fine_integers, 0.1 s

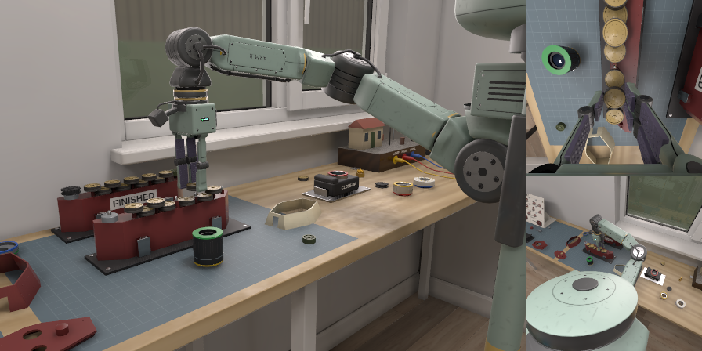R 572 425 902, 0 0 -100, 98 21 0, 31. Base. Camera -202 725 1113, 84 -49 -24, -51 -86 0
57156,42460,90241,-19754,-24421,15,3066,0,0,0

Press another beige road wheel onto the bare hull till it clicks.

57157,42460,90041,-19729,-24416,-1,31,-6,-7,0
